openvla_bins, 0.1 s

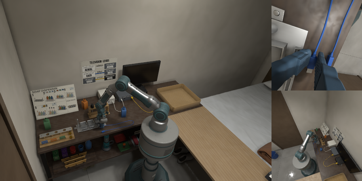R -337 363 1863, 1 91 43, 47 37 -80, 14. Base. Camera 1454, 10 -80 -59

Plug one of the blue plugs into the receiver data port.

128 127 127 128 128 128 20 128 128 128
